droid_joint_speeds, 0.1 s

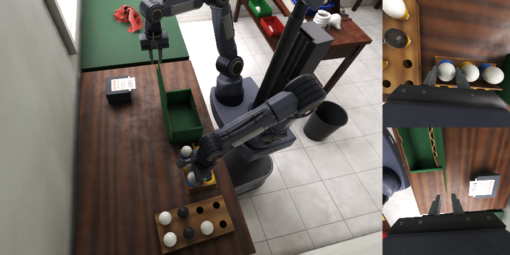R joints -11 12 4 78 -20 95 -66, 434 -225 240, -1 0 -100, 99 -17 -1, 25. L joints -23 14 -29 106 -13 48 -8, 453 269 68, 20 -3 -98, -15 -99 0, 44. Torso joints 353. Camera 636 579 944, -25 -50 -83, -92 38 5

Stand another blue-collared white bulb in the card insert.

[0.00, 0.00, 0.00, 0.00, 0.00, 0.00, 0.00, 0.77, 0.01, 0.02, 0.00, 0.00, 0.01, -0.02, -0.01, 0.47, 0.000]
